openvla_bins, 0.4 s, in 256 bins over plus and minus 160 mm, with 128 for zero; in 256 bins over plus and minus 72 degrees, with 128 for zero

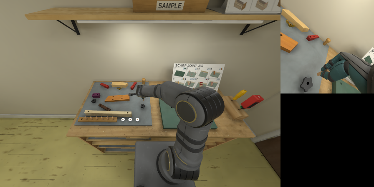R 26 31 730, 0 66 75, 27 -72 64, 1, tips 13 31 104, 20 43 106, 5 46 105. Base. Head 0 49. Camera 1543, 0 -66 -75

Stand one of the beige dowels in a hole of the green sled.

159 120 136 128 131 131 0 127 128 128 128 128 128 128 128 128 128 128 128 128 128
